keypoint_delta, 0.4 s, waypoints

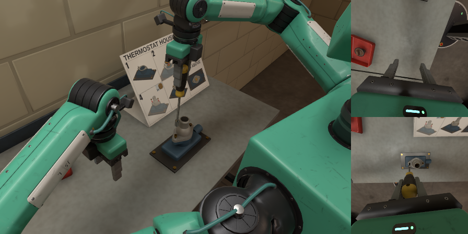R 42 409 611, -1 100 0, 52 0 85, 32. L -134 517 378, -1 100 1, 76 1 -65, 60. Base. Camera 738, 4 67 74, 100 -6 0

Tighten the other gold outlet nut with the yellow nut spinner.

R499533500514501505487501495 L500500500
